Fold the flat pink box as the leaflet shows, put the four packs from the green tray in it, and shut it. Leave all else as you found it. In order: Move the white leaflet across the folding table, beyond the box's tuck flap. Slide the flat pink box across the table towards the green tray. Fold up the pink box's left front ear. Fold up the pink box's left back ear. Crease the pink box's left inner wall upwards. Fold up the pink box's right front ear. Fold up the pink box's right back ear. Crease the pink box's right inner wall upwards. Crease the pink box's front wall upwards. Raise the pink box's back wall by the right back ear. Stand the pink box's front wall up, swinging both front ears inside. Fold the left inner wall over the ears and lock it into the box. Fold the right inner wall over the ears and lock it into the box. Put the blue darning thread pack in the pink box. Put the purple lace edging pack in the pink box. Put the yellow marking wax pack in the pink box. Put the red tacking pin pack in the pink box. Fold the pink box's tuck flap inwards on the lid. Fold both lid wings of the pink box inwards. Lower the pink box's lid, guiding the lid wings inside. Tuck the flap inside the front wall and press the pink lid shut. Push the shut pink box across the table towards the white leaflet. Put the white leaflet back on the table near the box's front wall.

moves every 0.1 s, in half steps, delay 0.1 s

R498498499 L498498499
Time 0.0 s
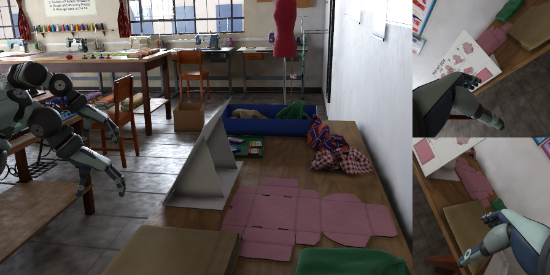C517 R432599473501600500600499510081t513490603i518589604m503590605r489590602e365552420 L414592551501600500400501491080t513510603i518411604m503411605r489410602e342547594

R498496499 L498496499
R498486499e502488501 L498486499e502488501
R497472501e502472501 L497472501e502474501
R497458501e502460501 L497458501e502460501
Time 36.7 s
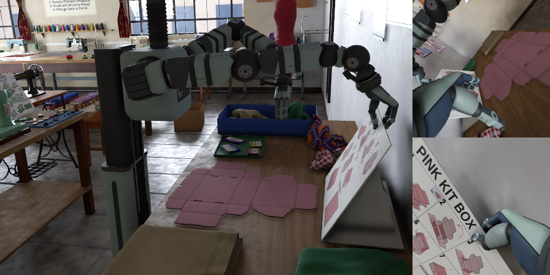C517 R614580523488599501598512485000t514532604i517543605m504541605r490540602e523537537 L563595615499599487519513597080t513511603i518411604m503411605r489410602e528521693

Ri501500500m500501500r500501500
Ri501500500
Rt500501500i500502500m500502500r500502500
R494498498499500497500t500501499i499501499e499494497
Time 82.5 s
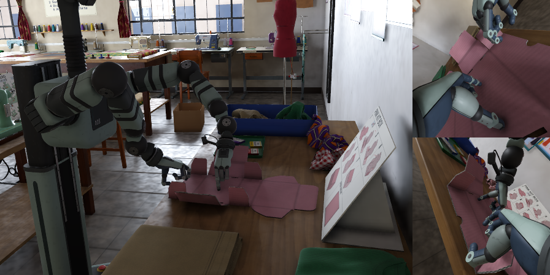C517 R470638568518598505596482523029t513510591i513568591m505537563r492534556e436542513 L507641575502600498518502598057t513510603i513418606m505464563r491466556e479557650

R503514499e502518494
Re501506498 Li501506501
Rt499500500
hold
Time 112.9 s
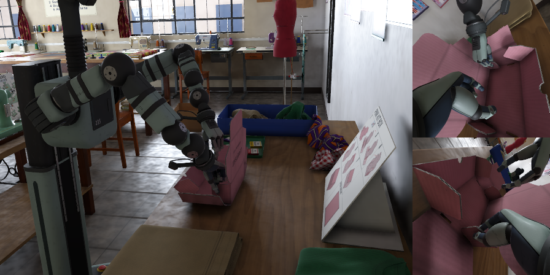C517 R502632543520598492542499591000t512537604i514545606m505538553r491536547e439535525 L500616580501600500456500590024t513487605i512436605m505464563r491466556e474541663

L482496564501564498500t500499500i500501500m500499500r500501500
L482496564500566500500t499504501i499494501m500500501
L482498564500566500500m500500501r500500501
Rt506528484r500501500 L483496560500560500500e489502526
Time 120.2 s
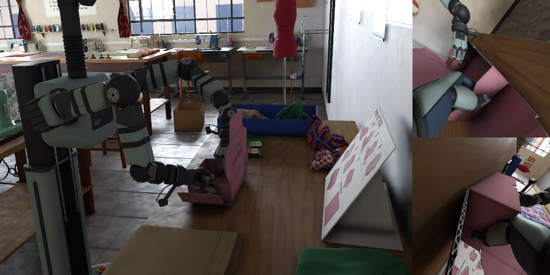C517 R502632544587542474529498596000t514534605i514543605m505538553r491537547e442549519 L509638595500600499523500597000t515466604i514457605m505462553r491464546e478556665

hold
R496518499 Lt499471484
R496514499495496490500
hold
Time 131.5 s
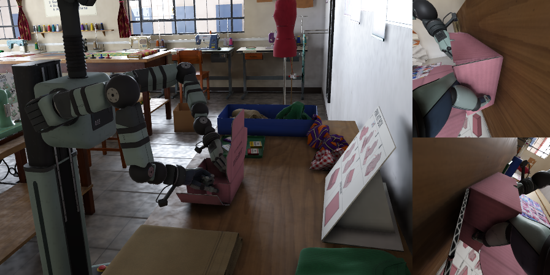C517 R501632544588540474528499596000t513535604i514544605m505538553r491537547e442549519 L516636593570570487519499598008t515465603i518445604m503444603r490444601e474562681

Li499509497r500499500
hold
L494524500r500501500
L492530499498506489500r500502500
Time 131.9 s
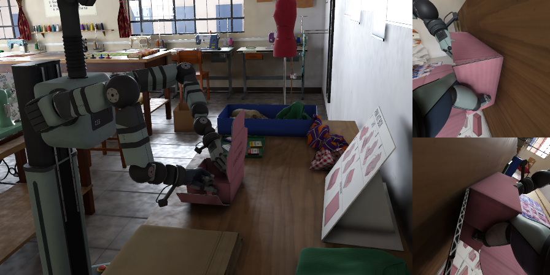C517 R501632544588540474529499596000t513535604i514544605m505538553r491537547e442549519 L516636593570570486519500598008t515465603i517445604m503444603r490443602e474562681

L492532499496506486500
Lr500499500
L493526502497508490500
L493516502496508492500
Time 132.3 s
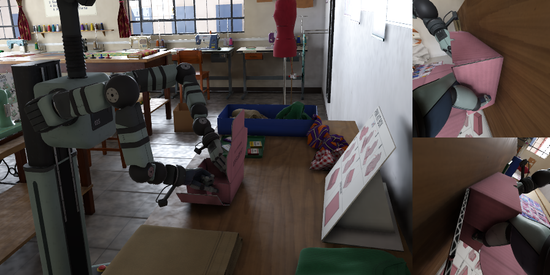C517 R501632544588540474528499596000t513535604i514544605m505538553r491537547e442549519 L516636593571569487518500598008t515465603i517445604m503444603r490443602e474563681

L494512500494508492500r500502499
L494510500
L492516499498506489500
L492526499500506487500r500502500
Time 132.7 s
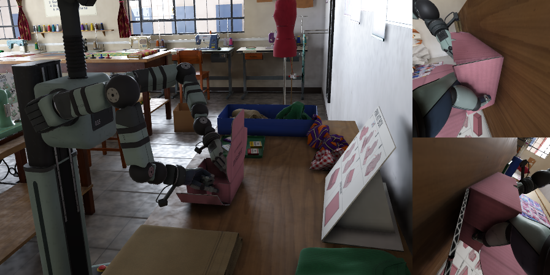C517 R501632544588540475528499596000t513535604i514544605m505538553r491537547e442549519 L516636593570570486519501598008t516465603i517445604m503444603r490443601e474562681

L492532499507508487500
L492532499515508486500
L492534497520508486500r500499500
L492534497522506487500
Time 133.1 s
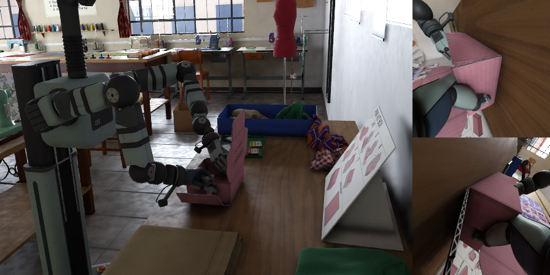C517 R501632544588540474529499596000t513535605i514544605m505538553r491537547e442550519 L516637593572568491519492598007t516464603i517444604m503444603r490444602e475561679

L492534499522506487500e511512476
L494534500522506487500r500501500e511508470
L494532500519504490500r500502500e509510476
L495532502512504491500e506514483
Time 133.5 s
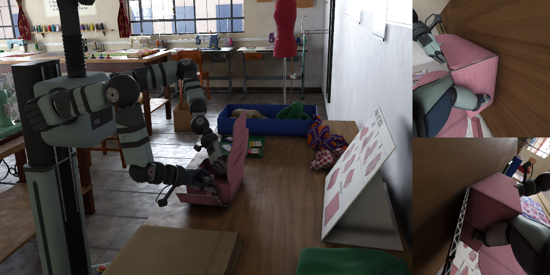C517 R501632544588541474529499596000t514535605i514544605m505538553r491537547e442549519 L516637593575566499520478595007t515464603i516443604m503444603r490444602e476558673

L496532501r500499500
Lr500497500
hold
Lr500501500
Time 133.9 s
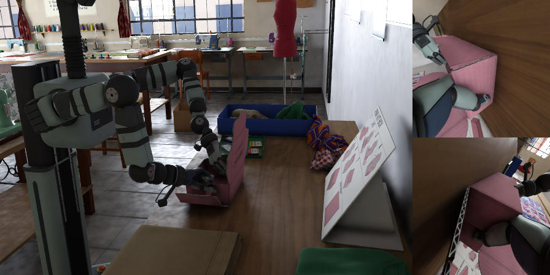C517 R501632544588541474529499596000t514535605i514544605m505538553r491537547e442550519 L515637593575566500521476595007t515463603i516443604m503444603r490443602e477557672

Lr500504499
L497530503504500501500
L497524501501498515500r500500501
L499516502497496527500
L501508503495496532500r500497501
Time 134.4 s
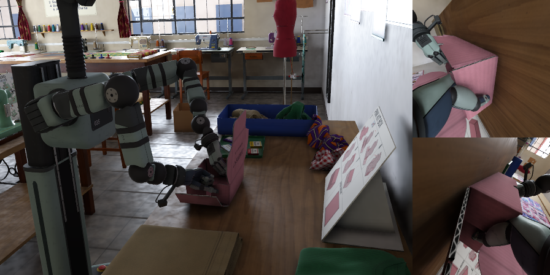C517 R501632544588541474529499596000t514535605i514544605m505538553r491537547e442550519 L515637593572570500522478595007t513463603i516443604m503444603r489445601e477557672

L503500499495496537500r500497500
L503494497495496538500t505476487i500511497m501504499r500503499
L501492496493496538500t505477488i500512496m501506499r500505499
L501488496490496535500i500513496
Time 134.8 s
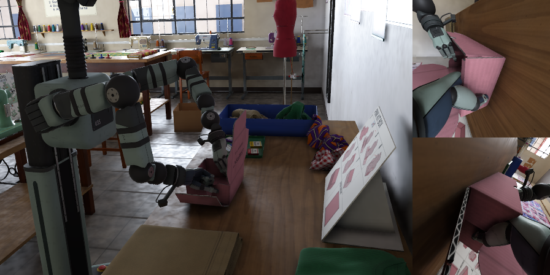C517 R501632544588541474528499596000t513535605i514544605m505538553r491537547e442549519 L515638594552586499523487597004t512460601i517443604m503443603r489443602e476556672

L501488498488496528500
L501490498484498515500
L500496500478500507500
L499498502476500506500
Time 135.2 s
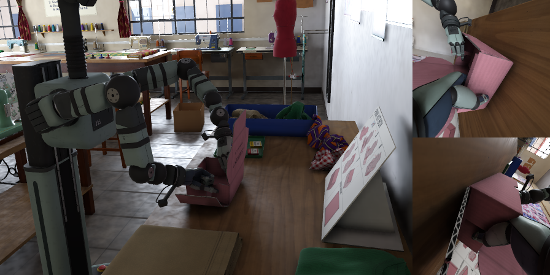C517 R501632544588540475528499596000t514535605i514544605m505538553r491537547e441549519 L515636593535593492522500598004t512461603i517445604m504444604r489443602e476557674

L499498502476500506500t506476486i500510497
L502496501477500505500
L502496501477498505500
L501498503477498505500i500511496m500507496r501507498e491540524
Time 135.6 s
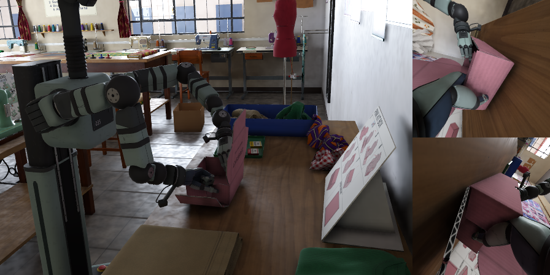C517 R501632544588540475528499596000t514535605i514544605m505538553r491537547e441549519 L515636593531592477523516596004t512460602i517445604m504443605r489441603e475562680

L501498503480500503500
hold
hold
Lt507475485i500508497m499506498
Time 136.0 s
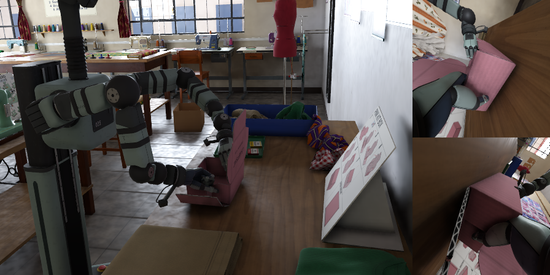C517 R502632544588540475528499596000t513535604i514544605m505538553r491537547e441549519 L515637594529590468521527594004t511462603i517446604m504444604r490441603e473567683

hold
hold
hold
L496496499503500492500
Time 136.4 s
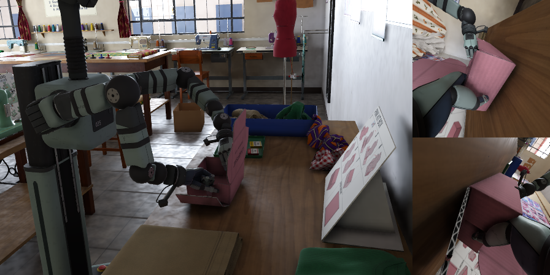C517 R502632544588540475528499596000t513535604i514544605m505538553r491537547e441549519 L515636594530590468521526594005t511462603i518446603m503444604r490441603e473567684

L495498496510500482500
L495500496515500476500
L493504495518498474500t508476486i499509498
L494506494519498475500
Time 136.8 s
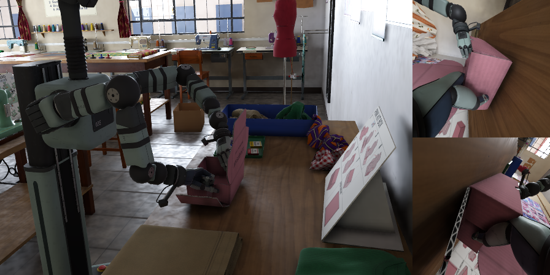C517 R502632544588540475528499596000t513535604i514544605m505538553r491537547e441549519 L516636594541588477523515596004t512461602i518445603m503443604r490441603e473564683

L494506494521498476500
L492506493521498476500
L492506493519498475500
L491510495506500477500
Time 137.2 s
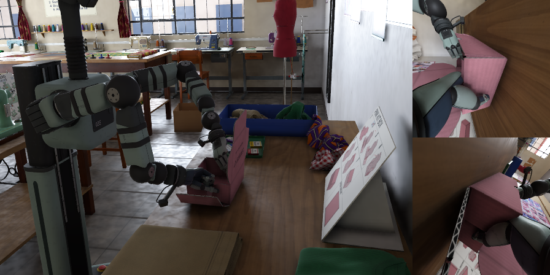C517 R502632544588540474528499596000t513535604i514544605m505538553r491537547e441549519 L516637594557582490522496597004t514462603i517445604m503444604r490444602e475560679

L492512497492500476500r500502499
L492516499485500476500
L492518499485502478500t504475485
L491520501490502486500t503474485r500502499
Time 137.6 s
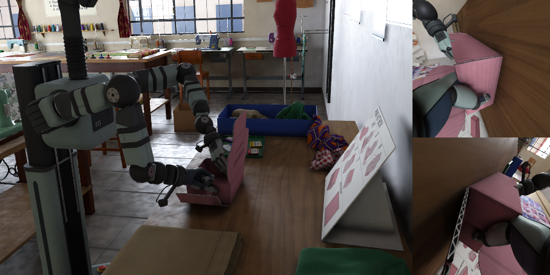C517 R501632544588540474528499596000t513535605i514544605m505538553r491537547e441549519 L516637593569571487521498598004t516463603i517446604m503445603r490444602e474562681

Lt501473484m501503499r500503499
Li500508497
hold
L491522501499506491500e499526510
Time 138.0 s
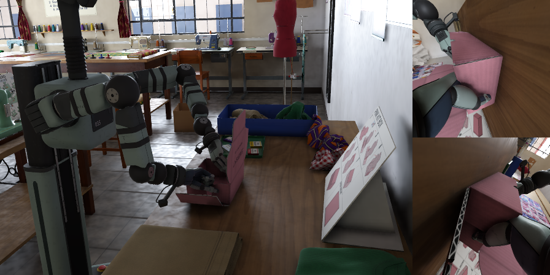C517 R501632544588540474529499596000t513535604i514544605m505538553r491537547e441550519 L516636593570570486520500598005t516463603i517447604m504445604r490445602e474564682

L491524501500506489500
Rt502529484 L491528501502504488500
L491530501509504486500
L492530499517506487500
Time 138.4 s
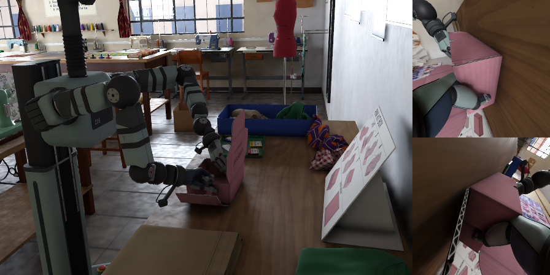C517 R501632544588540474528499596000t513535604i514544605m505538553r491537547e442550519 L516636593572568487520498598005t516463603i517447604m504445604r490445602e474565682

L492532499522506487500
L492532499522506487500t501474485
L492532499524504487500
L494532500523504489500r500501500
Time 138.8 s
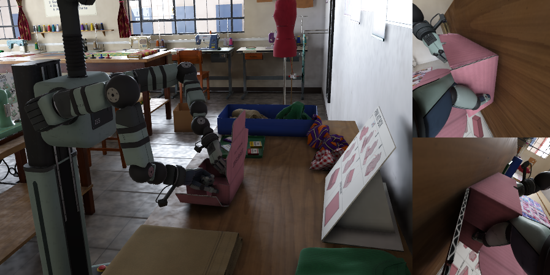C517 R501632544588541474529499596000t513535605i514544605m505538553r491537547e442549519 L516637593575566496521483596004t515462603i517446604m504445603r490446601e476561677

hold
L493530502508502494500
Lr500499500
hold
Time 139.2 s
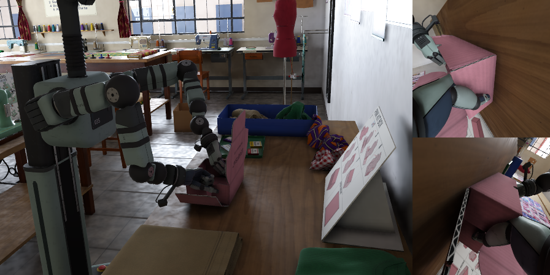C517 R501632544588541474529499596000t513535605i514544605m505538553r491537547e442549519 L516637593576565500521476595004t515462603i517445604m504446603r490447601e477559673

hold
L495524502494500500500t501479489i501507498m500501500
L494518504482500502500t501482491i501505499m499500500r500501500
L494510504475500504500t500485493i501503500
L496506505476502502500t500486494i500502500m500499500r500500501
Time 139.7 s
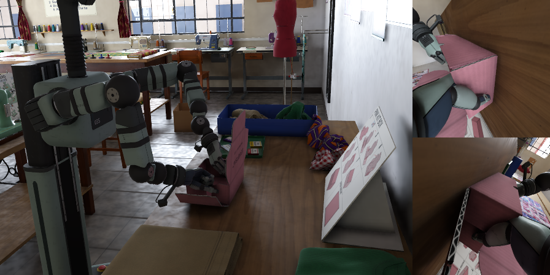C517 R501632544588541474529499596000t513535605i514544605m505538553r491537547e442549519 L516637593574567496521483596005t515463603i517445604m503445604r490446601e476560676

L496504505483504500500t500487494i500501500r500499500
Li500499500m500499501r500499500
Lt499488495m500499501
hold
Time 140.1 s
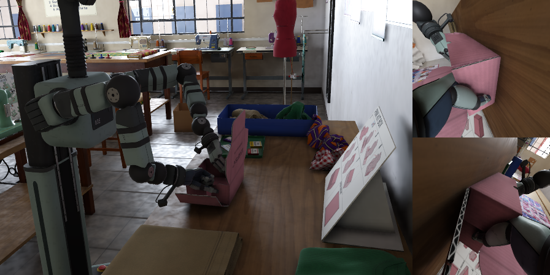C517 R501632544588541474529499596000t513535605i514544605m505538553r491537547e442549519 L515637593573568489520494598007t515464604i517445604m503444604r490445602e475563680

Rt502528485i507470481 Lt499489495m500499500
R503506499t501514494i503484493 Lt501480490i500505498m500502499r500502500
R503500499t500499500i500499500 L497508503498504499500t502473485i500510497m500505498r500503499
R503498499i500501500 Lt502473484r500502500
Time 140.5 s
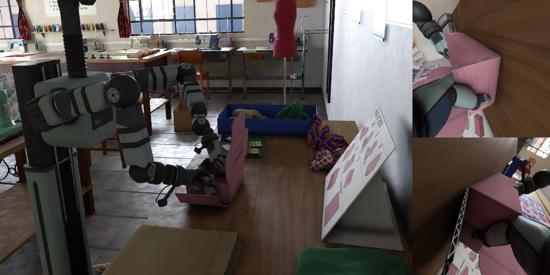C517 R501632544588541474528499596000t513534605i514544606m505538553r491537547e442549519 L515636593573567489520494598006t515464604i518446603m503444604r490445602e474563680

Lt502471484i499510497m500505499r500503499
R501488498501500503500t499500499i500500499
R497470497507500517500t499499500i500501500 Lr500504499
R495456496509500529500t499495500i499505500m500500501r500500501 Lr500503499
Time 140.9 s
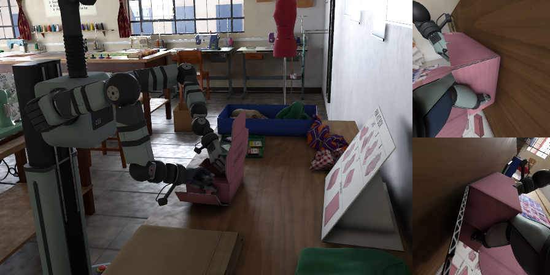C517 R501630543587543475528499596000t514532605i514546605m505538553r491537547e441548519 L516637593573567489520493598004t515463604i517446604m503446604r490446602e474563681

R493452495509502533500t499490499i499510499m500499504r500499504
R490450492514502539500t499489499i499511499m500499503r500498506 Lt502473484m501505498
R487448489519500547500t500489500i500511500m500499506r500498506
R489452483522498550500t500492501i500508501m500500504
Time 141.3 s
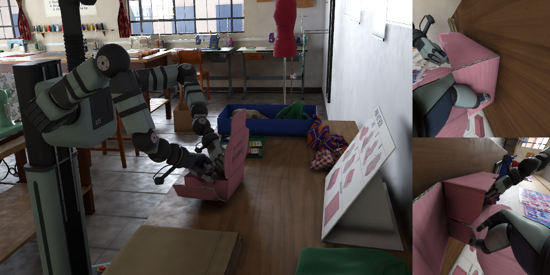C517 R499621542573565479529498596011t513523604i513556605m505537556r491535552e435530525 L515636593573567487522495597004t515462604i517446604m503445604r489446602e474563681

R490462481526496552500m500500505r500499502
R490472480529496551500t500498500
R490476480529496551500r500500501
R488478481529494551500m500500501
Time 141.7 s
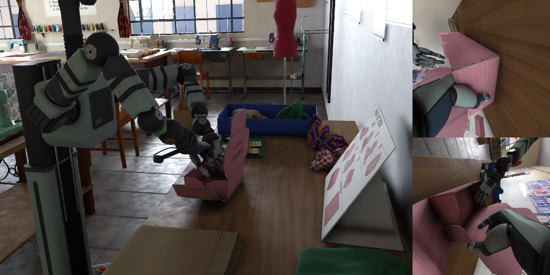C517 R497614539545589496529490595020t513517605i513562606m505536561r491534555e429522524 L515637593573567487522495597004t515462604i517446604m504445604r489445602e474563681

R488478481531494549500
R491486484523496538500
R494494492510498519500
R496498501
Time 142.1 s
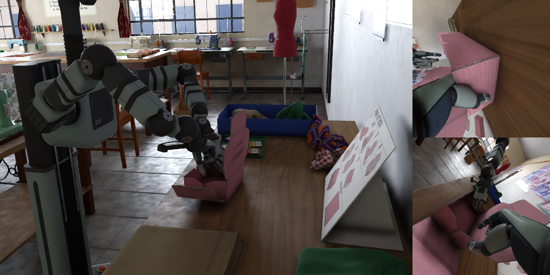C517 R494611536516598513529482594020t513517604i513563606m505536562r491534555e429529514 L515637592573567487522495597004t515462604i517446604m504445604r489445602e474563681

R497498503500500500500
hold
Rt500498500i500502500m500500501
Rt500492501i501509501m499501512r500499505
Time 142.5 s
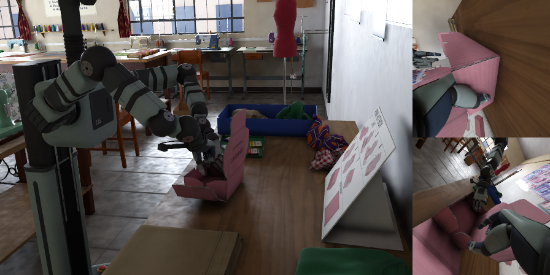C517 R494611536515598514530482594020t513517604i513563606m505536562r491534555e429529513 L515637593573567487522495597004t515462604i517445604m504445604r489445602e474563681

Rt500483501i502517501m498512530r499502524
Rt500478499i504522498m498538539r498526543
Rt500481498i504516498m499545529r499550539
Ri503509498m500538512r499548521
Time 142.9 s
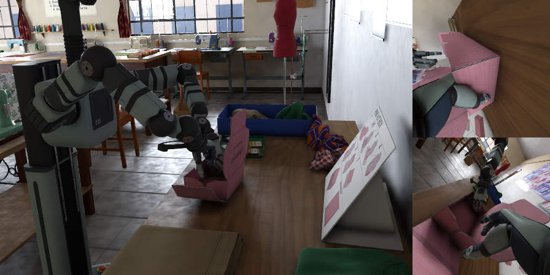C517 R494611536515598514530482594061t513498605i516583606m503559600r491546592e429529513 L515637593573567487522495597004t515462604i517445604m504445604r489445602e474563681

Rm500521501r499532503
Rm500510499r500515498
hold
R497498497t500505501i500499500m500498500r500500499
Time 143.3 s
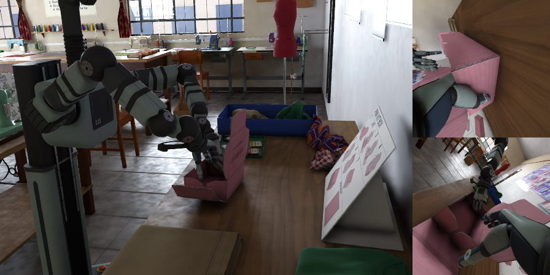C517 R494611536515598514529482594081t512490603i518589604m503589605r490589602e429529513 L515637593573567487522495597004t515462604i517446604m504445604r489445602e474563681

R491494482506502496500t500509501i500495501m500494500r500495500
R486488463509504493500t500511501i500492501m500491500r500491500
R479484450512506489500t500511500i500491500m500490500r500490500
R478482448514506490500t500511500i500490500m500489500r500489500 Lt501474484
